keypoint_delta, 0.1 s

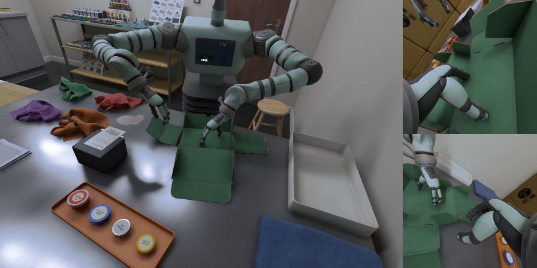R -114 370 578, 19 98 7, 74 -10 -66, 39, tips 13 14 104, 17 65 106, 3 66 105. L 73 496 641, -2 100 -2, 76 3 65, 81, tips 12 8 103, 18 -89 104, 3 -90 105. Base. Camera 509, 4 59 80, 100 -7 0

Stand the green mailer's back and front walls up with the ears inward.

R518502511479505481495502487t500499500i500500500m500500500 L501508499494497497510501510t502498501i500500500m500511501 B500500500
